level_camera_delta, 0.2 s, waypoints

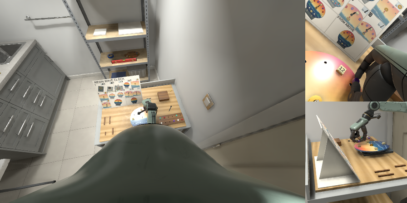R -64 895 473, 1 100 0, -30 0 95, 2, tips 23 41 128, 24 70 130, 8 54 76, -13 52 68. Base. Camera 968, 0 85 53, 100 0 0

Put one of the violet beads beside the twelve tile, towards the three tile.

R500500500500500501498t501508497i502492496m500500500r500500500 B500500500
